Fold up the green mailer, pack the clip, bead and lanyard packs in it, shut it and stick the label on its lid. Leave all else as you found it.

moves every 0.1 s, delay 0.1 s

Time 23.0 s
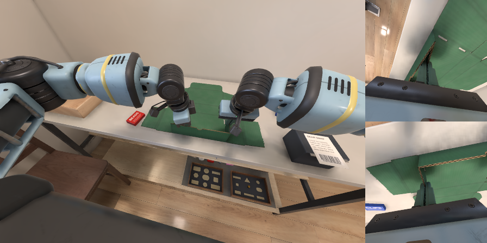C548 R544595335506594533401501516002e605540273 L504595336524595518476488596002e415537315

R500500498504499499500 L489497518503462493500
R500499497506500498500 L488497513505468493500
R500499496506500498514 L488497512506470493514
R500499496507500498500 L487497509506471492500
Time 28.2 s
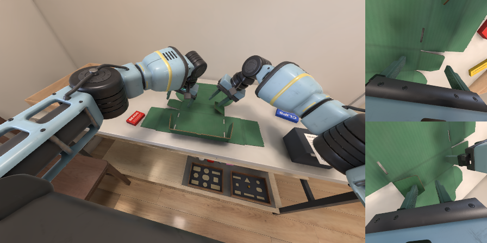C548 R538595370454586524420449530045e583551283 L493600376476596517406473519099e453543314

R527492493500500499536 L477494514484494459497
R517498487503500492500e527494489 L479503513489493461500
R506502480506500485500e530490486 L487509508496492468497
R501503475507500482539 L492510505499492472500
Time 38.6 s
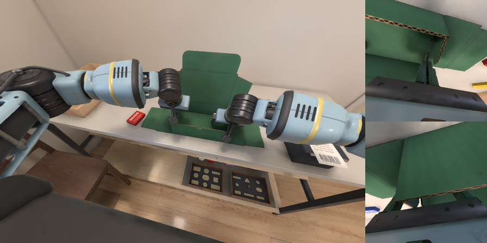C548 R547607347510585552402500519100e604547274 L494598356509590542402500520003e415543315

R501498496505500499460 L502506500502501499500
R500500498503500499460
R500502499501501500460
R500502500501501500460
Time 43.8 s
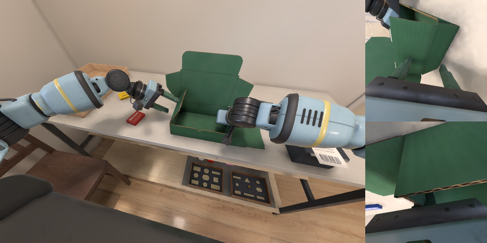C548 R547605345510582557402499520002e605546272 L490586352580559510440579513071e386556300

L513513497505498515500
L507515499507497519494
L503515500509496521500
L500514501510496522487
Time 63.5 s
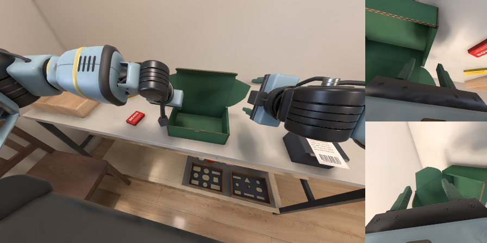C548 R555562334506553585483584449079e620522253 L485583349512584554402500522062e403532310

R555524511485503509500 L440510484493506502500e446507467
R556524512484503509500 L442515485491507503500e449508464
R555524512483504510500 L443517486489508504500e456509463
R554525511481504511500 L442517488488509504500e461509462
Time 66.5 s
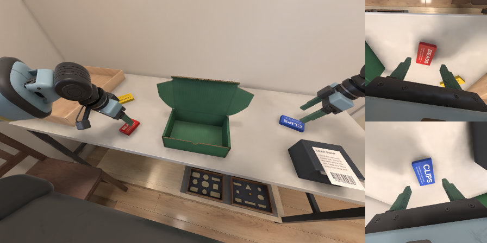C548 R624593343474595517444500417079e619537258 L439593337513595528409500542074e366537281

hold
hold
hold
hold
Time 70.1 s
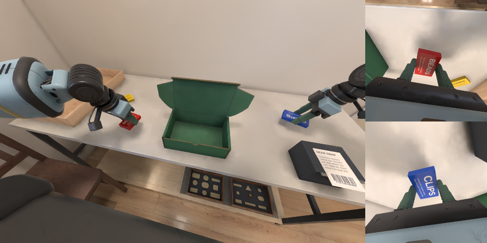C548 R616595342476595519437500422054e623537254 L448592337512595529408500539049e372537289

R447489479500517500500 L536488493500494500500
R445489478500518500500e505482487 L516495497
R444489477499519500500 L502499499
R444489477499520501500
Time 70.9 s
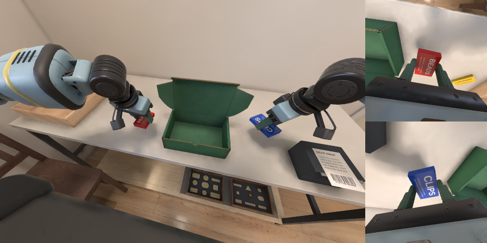C548 R569586324490595530406501467054e624524249 L462587334509595529405500530049e383533299

R442492492500522501500
R442493496500522500500
R440495500500521500500
R441495505500520501500e444487534
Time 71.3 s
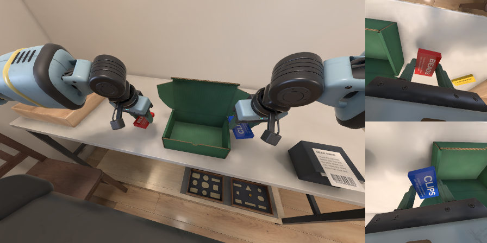C548 R544582320500595531400501499054e609515263 L462587334509595529405500531049e383533299

R458497505500514501500
R483498502
hold
R502500500
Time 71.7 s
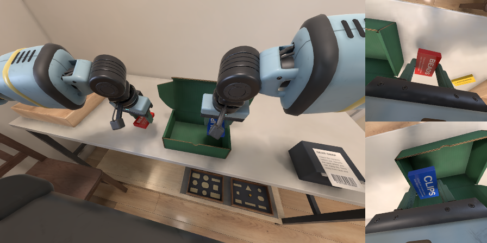C548 R527581322507595530402501519054e592511273 L462587334509595529405500531049e383533299

hold
R500515502
R500534504500501500500
R501546505
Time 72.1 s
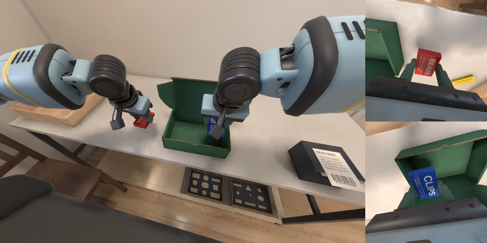C548 R527583322506595530402500519054e593513274 L462587334509595529405500531049e383533299

R500545505e495523510
R500538504e494518508
R500529503500500500512e495514506
R501517501
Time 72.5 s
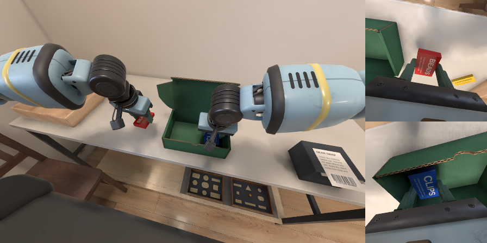C548 R527603324506595530402500520055e590524279 L462587334509595529405500531049e383533299

R501507500
hold
R500499500
R499487499
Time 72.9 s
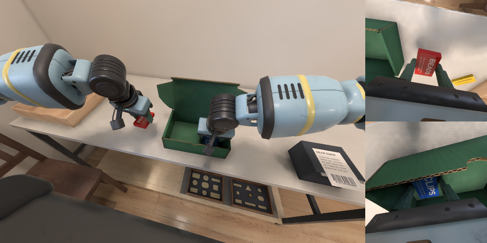C548 R527606324506595530402500520066e590525279 L462587334509595529405500531049e383533299

R499471497
R499458495
R500452493500500500496e505474489
R511456495501493501500e518477482 L516494497500498500500e514492509
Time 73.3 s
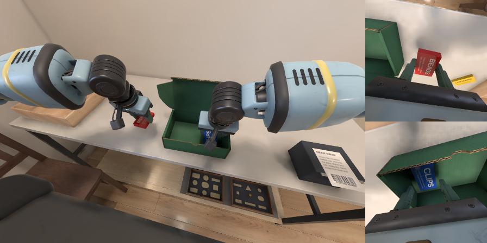C548 R527593323506595530402500520066e592516275 L462587334509595529405500531049e383533299

R526464499503482501496e536487474 L539486493501496500500e534485521
R540474503504474502500e549499467 L553483491501495500500e547484525
R547480507505470503496e552509462 L555487490500495500500e551487525
R546483510505469503500e546515463 L550491491500496500500e550490520
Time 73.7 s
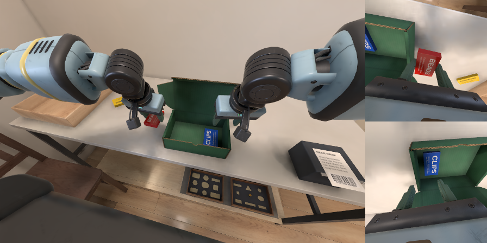C548 R537579323497594534400498497058e605514266 L476583332508595530403500526049e395529306

R542482513505469502496 L547492491500497500500e547491515
R539482516505470502500 L542494491500497499500e543492510
R538481520505470502500e519525486 L526497494e527496505
R537479523505470502500e511531497 L509499498
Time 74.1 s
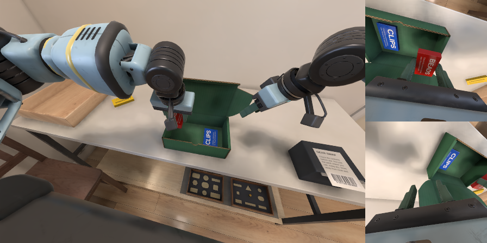C548 R557569329475590535414496449050e623523251 L497579327506595530402500520049e418524313

R534479526505471501500e502532508
R533480528505470501500e491527518 L499501500500500500500
R531481528505471502497
R526485524504477502500
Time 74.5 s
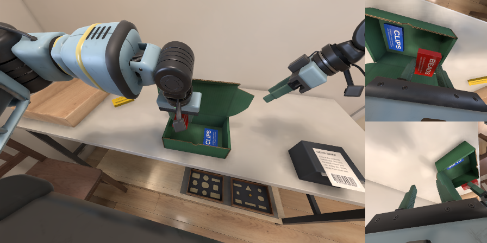C548 R571562339460587528440498420050e622533254 L498579327506595530402500520049e419524313

R521487521504481501500
R519489520504482501500
R515491516503486501500
R508496508502493500500
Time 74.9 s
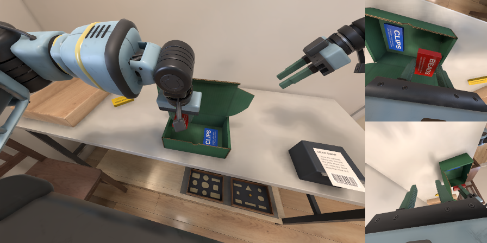C548 R581556348450585518468501405047e613532265 L498579327506595530402500520049e419524313

hold
R501500500
hold
L499509502
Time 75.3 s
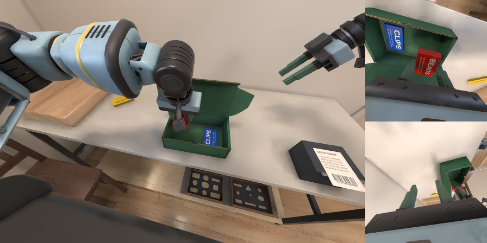C548 R583555350449584516474503404047e610531267 L498579327506595530402500520049e418524313

L499529503
L499544503
L500546503500499500500e504523504
L500540503e504519503
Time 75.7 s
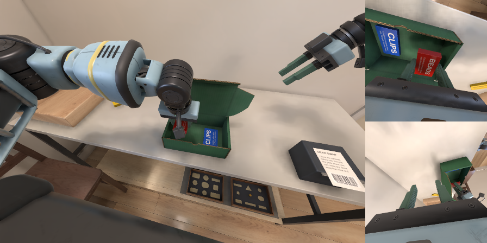C548 R583555350449585516474503404047e610531267 L498592328506595530402500520049e419532315

L500531503e503516502
L500521502501500500512e502512501
L500509501e501505500
hold
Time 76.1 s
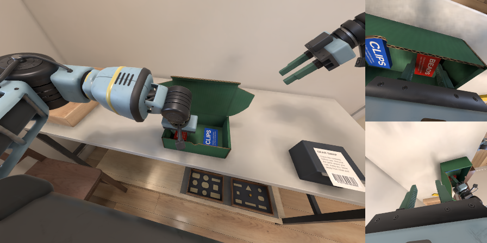C548 R583554350449584516474503404047e610530267 L498604329505595530402500519050e420537315

hold
L500492499
L500475497
L500460495e496478498
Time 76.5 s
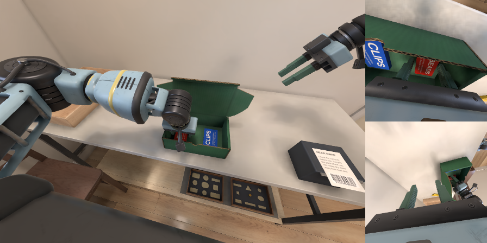C548 R583556351449585516474503404047e610531267 L498604329505595531402500519061e420538315

Re500499501 L499451494e496472496
L490455497499504500521e486475493
L474471505499513500500
L458492513499519500500
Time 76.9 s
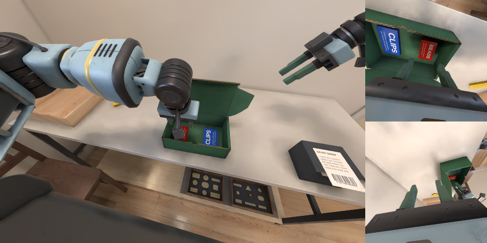C548 R583554351449584517474503404047e610530267 L496584328507595531402500521065e416527313

L451500522500521500500
L449505528500520500500
L450507532499518500500e456513477
L451507534499516501500e464510479
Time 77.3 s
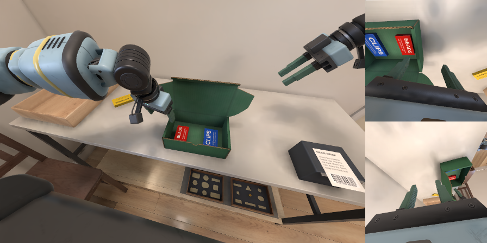C548 R583555351449585516474503404047e610531267 L477583336515595527413500549082e394531306

L453507536500515501500e473508482
L454508537500513500500e478508484
L455507538500512500500e487507490
L455507539500511501500e491508493
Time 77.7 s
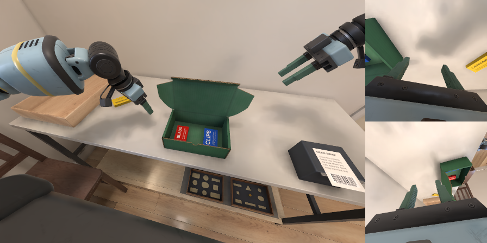C548 R583555351449584516474503404047e610531267 L457586351521595523425501566082e381535297

L455506539501510501500e496506497
L454506539501509500500e500506501
L455506538500509500500e504504503
L455507537500509501500e511504510
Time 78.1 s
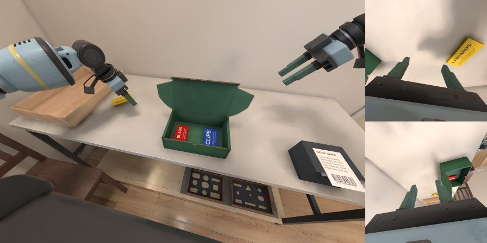C548 R583555351449584517474503404047e610530267 L437588369524595520436500577082e379537296

L454505536500508501500e515503512
L463505528501506500500
L481503514501503500500
L495501504
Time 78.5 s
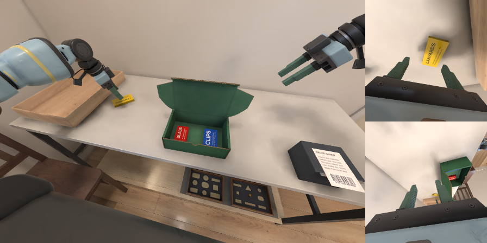C548 R583556351449585516474503404047e610531267 L418592383527595517445501584082e384540300

hold
L501499500
hold
hold
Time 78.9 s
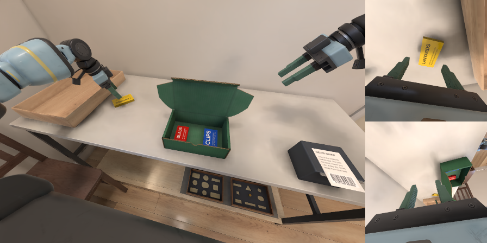C548 R584556351449585516474503404047e610531267 L417592385526595517446500584082e385540301

L501499500
hold
hold
L500500501
hold
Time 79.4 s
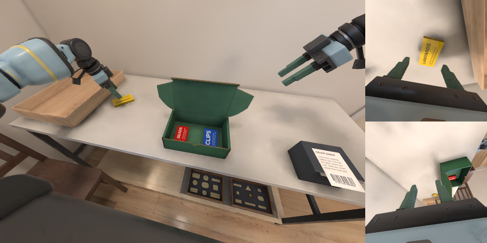C548 R584556351449585516474503404047e610531267 L417592385526595517446500584082e385540301

L500502501500500500496
L502514505
L504528510500499500496
L504533509
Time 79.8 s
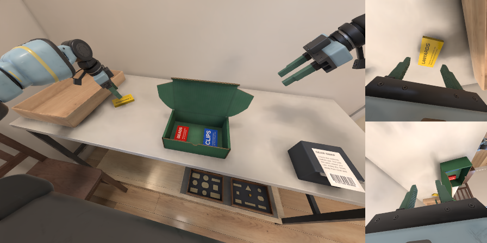C548 R583556351449585516474503404047e610531267 L418596386526595517446500584074e388543303

L502529504500499501496
L500517501
L500506500500500500496
hold
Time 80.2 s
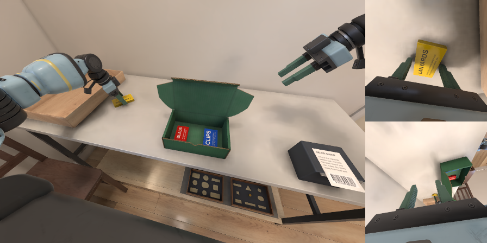C548 R583556351449585516474503404047e610531267 L419605388525595517445500583070e390546304

L500500500500500500496
hold
L499500500500500500496
hold
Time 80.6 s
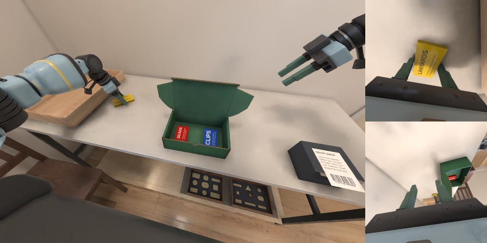C548 R583556351449585516474503404047e610531267 L419606388526595517445500583062e390546304

L500500499500500500496
hold
L500500500500500500496
hold
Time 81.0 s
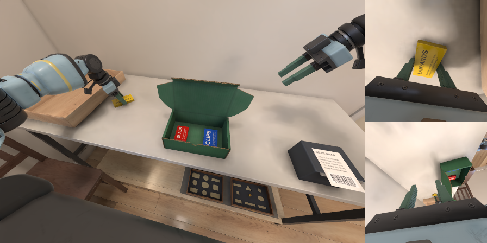C548 R584556351449585516474503404047e610531267 L418606388526595517445500583057e389546304

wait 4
L500498500
L500483500
L502467498
L514467487500497500500e487483491
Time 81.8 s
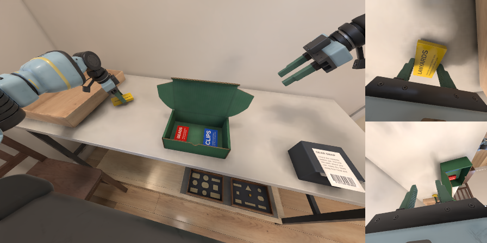C548 R584556351449585516474503404047e610531267 L419601388526595517445500583057e389545304

L528477473500495500500e480485486
L536486462500493500500e477489482
L539489457500492499500e481492485
L540492453500492499500e484493486
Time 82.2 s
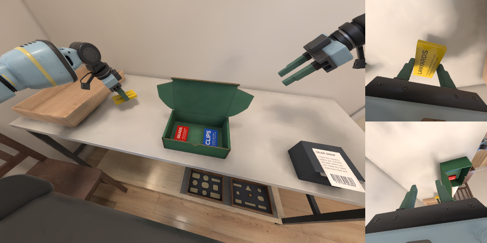C548 R583555351449584516474503404047e610531267 L431591375524595520438499579057e382539298

L540491452500491500500e489494490
L540490453499490500500e494495494
L540491454499489499500e501494500
L543490457500487499500
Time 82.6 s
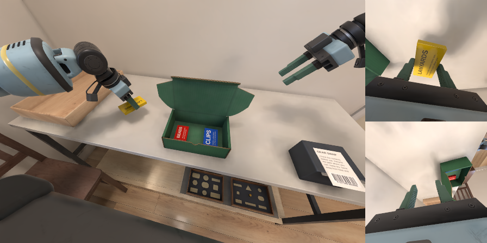C548 R583555351449584516474503404047e610531267 L448587354521595523427499569057e377536294

L546491459500486500500
L550491463500485500500
L552491467500484500500e537485525
L554491473499483499500e547483527
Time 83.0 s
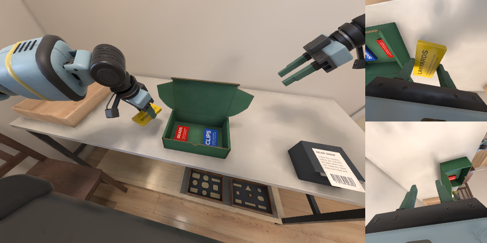C548 R583555351449585516474503404047e610531267 L468583337516595527415499552057e384533300

L557491477500482499500e556484527
L559491483500480500500e565486525
L557493487500481500500e568487519
L537495492500487499500
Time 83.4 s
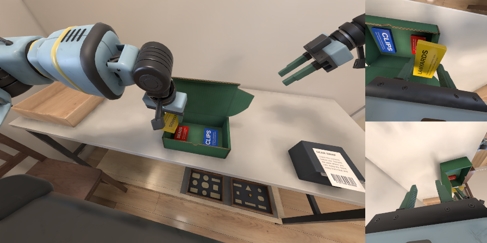C548 R583555351449585516474503404047e610531267 L492579328507595530404499526057e408526311

L513498497
L500500500
hold
hold
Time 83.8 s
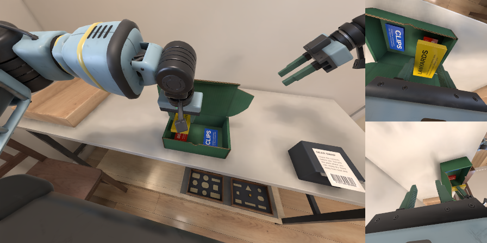C548 R584555351449585516474503404047e610531267 L499579327506595530402500519057e420524313

hold
L500518503
L500536505
L500543505
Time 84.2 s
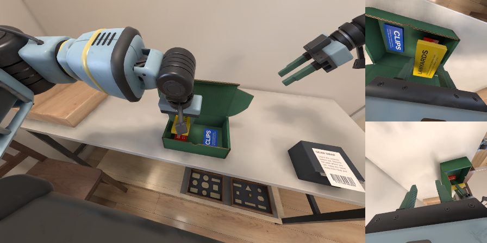C548 R583555351449585516474503404047e610531267 L499587328506595530402500519057e420528314

L501537504e503518503
L501530503e503513502
L500523503501500500512
L500512502
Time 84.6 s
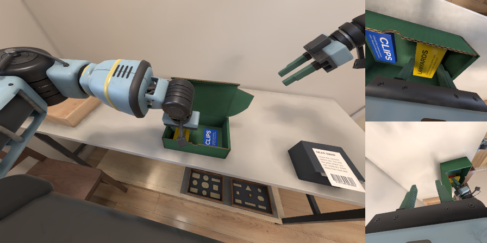C548 R583555351449585516474503404047e610531267 L499599329506595530402500519057e420534315

L500504500
hold
L500497499
L500483498
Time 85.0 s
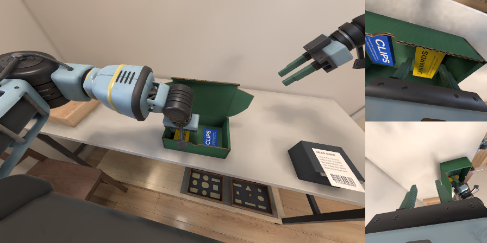C548 R583555351449585516474503404047e610531267 L499601329506595531402500519069e421536315

L499467496
Re501500500 L498456495e496475496
L495453496500502500496e493473494
L484456499501514499500
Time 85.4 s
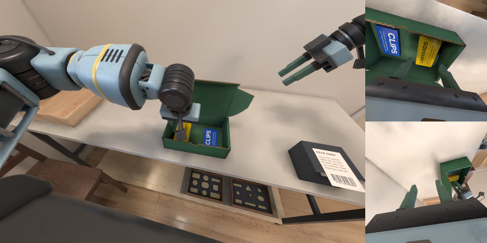C548 R583555351449585516474503404047e610530267 L499586328506595531402500519069e419529314

L471460503503527497496
L465463510504534495500
L468463517505535495496
L475465524505535496500
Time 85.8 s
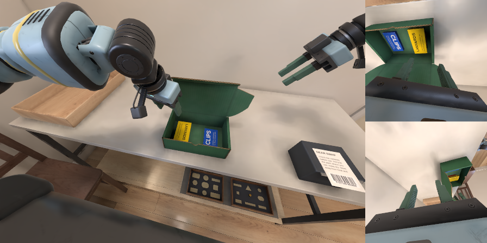C548 R584555351449585516474503404047e610530267 L487569330524592530417503556057e401524308

L480466529504534496496e474503485
L485471535504533496500
L490475540505533496496e503514505
L496485544505533496500e517524516
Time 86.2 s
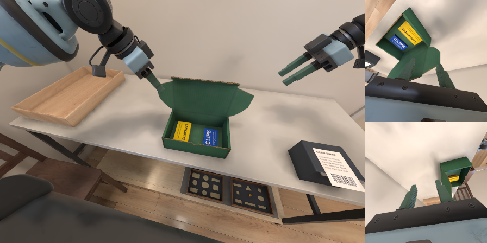C548 R584555351449585517474503404047e610530267 L478554344543588520454502589049e388526302

L501499547505532496500e528529520
L503508542505528497500e532523519
L503506523503516498500e521511511
L502502506e505501502
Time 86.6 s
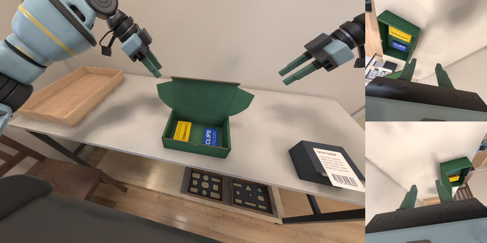C548 R583555351449585516474503404047e610531267 L478553362553584504496498600049e399537309

hold
hold
L500499501 B499501499
B494506497
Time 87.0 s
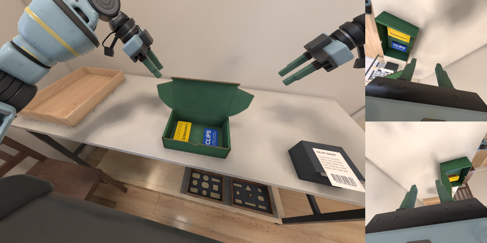C548 R583555351449584516474503404047e610530267 L479553362554584504497497600049e400537309

B487513494
B479521491
B473527488
B470531486
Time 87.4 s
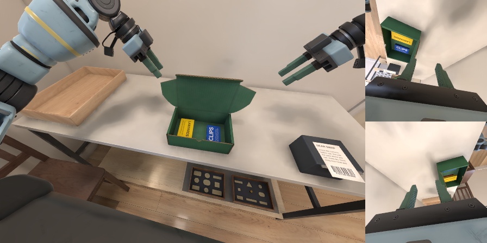C548 R583555351449584516474503404047e611530269 L478554362553585504497497600049e401537310

B470531486
B473529487
B477524489
B484517492
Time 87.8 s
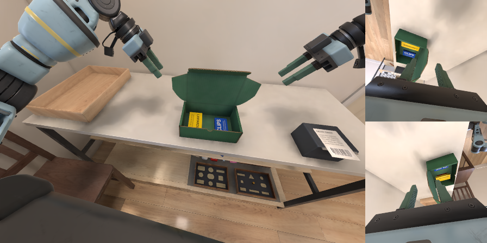C548 R584555351449585517474503404047e611530267 L479553362554584504497497600049e401537310

B492508496
hold
hold
hold
